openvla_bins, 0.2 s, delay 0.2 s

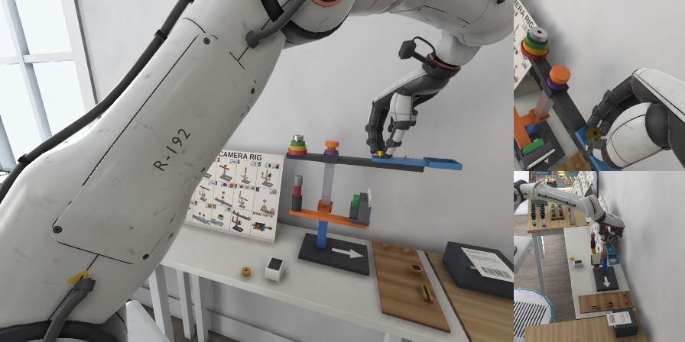R 327 -59 590, -4 95 32, -14 -32 94, 15, tips 22 48 177, 34 85 178, 9 83 177, -14 59 88, -31 57 79. Camera 481, 1 -95 -31

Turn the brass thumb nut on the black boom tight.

128 128 128 128 128 128 0 129 115 131 128 137 130 125 133 130 128 128 128 128 128 128
